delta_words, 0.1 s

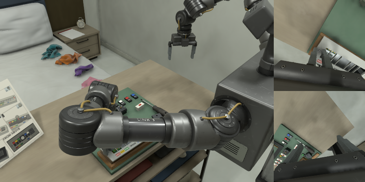R 231 597 1134, 0 100 0, 99 0 12, 110. L -116 771 659, 0 100 0, 51 0 86, 16. Base. Camera 848, 0 59 81, 100 0 0

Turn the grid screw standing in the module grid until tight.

L right 0 cw 1 B500500500
